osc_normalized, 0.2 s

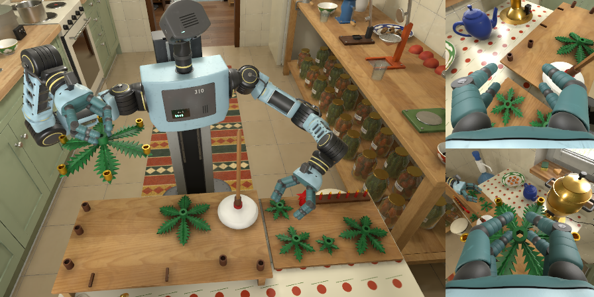R 468 -262 496, 67 47 -58, 57 -82 0, 17, tips 19 -17 131, 19 17 131, -19 18 132, -19 -18 132. L 591 197 206, 36 -74 -56, -90 -44 0, 69, tips 19 43 131, 19 -43 131, -19 -43 131, -19 43 131. Base. Camera 1089 -117 948, -72 18 -67, 26 97 -2

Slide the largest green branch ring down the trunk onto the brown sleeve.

[-0.005, 0.361, 0.067, 0.004, -0.004, 0.086, 0.68, 0.000, 0.000, 0.000, 0.000, 0.000, 0.000, 0.000, 0.000, 0.000, 0.000, 0.008, -0.004, 0.238, -0.236, -0.111, 0.002, 0.012, 0.079, -0.23, 0.000, 0.000, 0.000, 0.000, 0.000, 0.000, 0.000, 0.000, 0.000, 0.000, 0.000, 0.000, 0.000, 0.000, 0.000]
